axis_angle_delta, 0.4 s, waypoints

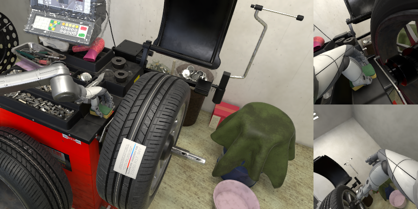R 665 -11 893, -17 99 -2, 94 16 30, 104, tips 9 -10 133, 25 112 135, 7 113 135, -11 113 131. L 334 702 701, 35 0 -94, -48 -86 -18, 39, tips 13 -20 134, 25 -75 135, 6 -76 136, -11 -71 132. Camera 413 -66 1428, 13 74 -66, 99 -7 12

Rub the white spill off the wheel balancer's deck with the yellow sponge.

right position: 0.1 0.0 0.0
left position: 2.2 3.9 -0.1; rotation: -0.91 0.37 -0.20 0.3; gripper: 2.4; thumb: 0.1 -0.5 0.0; index: 0.0 0.2 0.0; middle: 0.0 0.2 0.0; ring: 0.0 0.3 -0.1
